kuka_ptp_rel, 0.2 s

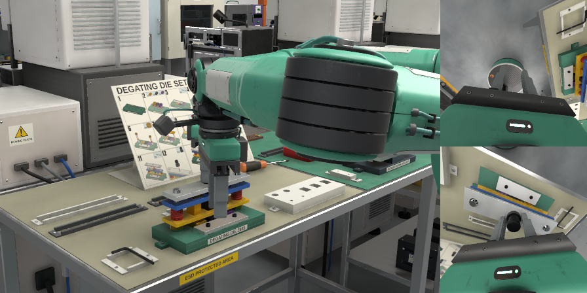R joints 90 5 -91 77 -90 88 61, 605 86 132, 0 1 -100, -20 98 1, 35. L joints 125 71 -122 125 -81 84 -92, 452 354 180, 0 0 -100, 61 -79 0, 35. Torso joints 608. Base. Camera 74 1137 522, 42 -87 -27, -90 -43 1

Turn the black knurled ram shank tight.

R: PTP_REL {A1 -0.06, A2 -0.27, A3 0.08, A4 -0.50, A5 0.17, A6 0.36, A7 -24.13}
